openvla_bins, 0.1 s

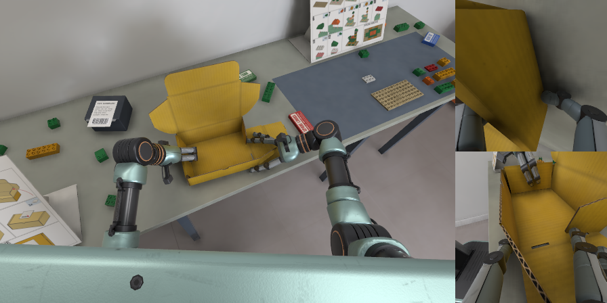R 92 25 753, -86 31 40, -8 -87 49, 104, tips 0 -35 156, 12 70 150, -12 101 129. L -140 20 755, 36 8 93, -92 17 34, 28, tips 0 23 129, 12 -21 129, -12 -23 131. Base. Head 2 60. Camera 683, 0 -50 -87

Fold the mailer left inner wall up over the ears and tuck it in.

128 128 128 128 128 128 180 128 128 128 128 128 128 128 128 128 128 128 126 129 133 127 55 128 128 128 128 128 128 128 128 128 128 128 128 128 128
